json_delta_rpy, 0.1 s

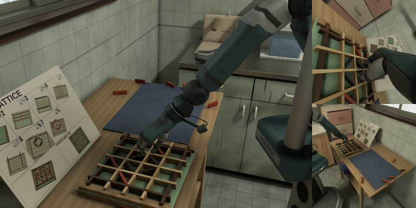R 43 572 83, 26 18 -95, -38 92 7, 7, tips 15 31 125, 15 62 125, 6 44 74. Base. Camera -771 638 662, 89 -9 -45, -10 -99 1

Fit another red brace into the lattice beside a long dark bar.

{"arm": {"position": {"x": -0.4, "y": -0.2, "z": 0.0}}, "base": {"forward": 1.5, "left": 0.0, "turn_left": -0.1}}
